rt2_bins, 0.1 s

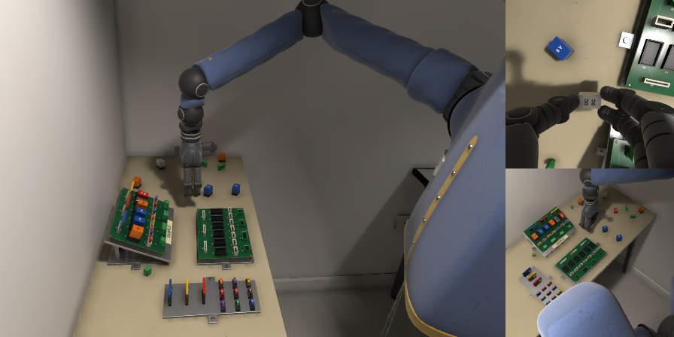R 822 -257 65, 1 0 -100, -57 82 -1, 26, tips 0 -26 176, 15 23 178, -15 23 178. Base. Camera 312 745 748, 25 -84 -47, -94 -32 7

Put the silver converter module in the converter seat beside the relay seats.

0 119 133 130 129 127 158 236 128 128 128 128 128 128 128 128 128 128 128 128
